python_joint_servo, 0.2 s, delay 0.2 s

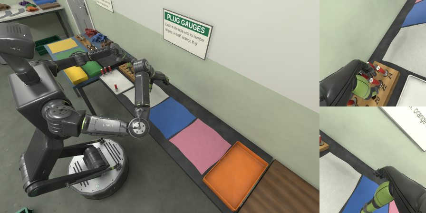R joints 70 40 -46 102 -129 97 -138, 555 -213 178, 0 0 -100, 100 0 0, 96, tips 15 -12 123, 21 106 124, 4 106 125, -13 107 122, -28 104 102. L joints 65 35 -56 86 58 -68 12, 607 147 72, 4 0 -100, -87 49 -3, 27, tips 15 -26 124, 24 -67 125, 6 -68 126, -10 -41 66, -22 -39 60. Torso joints 337. Base. Camera 123 -766 794, 41 51 -75, 77 -64 -1
right.servo_j([1.216, 0.704, -0.800, 1.780, -2.259, 1.689, -2.403])
right.gripper.move(0.096)
right.move_thumb(0.015, -0.012, 0.123)
right.move_index(0.021, 0.106, 0.124)
right.move_middle(0.004, 0.106, 0.125)
right.move_ring(-0.013, 0.107, 0.122)
right.move_little(-0.028, 0.104, 0.102)
left.servo_j([1.132, 0.604, -0.975, 1.496, 1.016, -1.192, 0.215])
left.gripper.move(0.027)
left.move_thumb(0.015, -0.026, 0.124)
left.move_index(0.024, -0.067, 0.125)
left.move_middle(0.006, -0.068, 0.126)
left.move_ring(-0.010, -0.041, 0.066)
left.move_little(-0.022, -0.039, 0.060)
torso.move(0.337)
base.move(0.000, 0.000, 0.000)

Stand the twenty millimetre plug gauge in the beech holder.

left.servo_j([1.207, 0.606, -0.962, 1.512, 1.059, -1.268, 0.229])
left.move_little(-0.021, -0.039, 0.060)
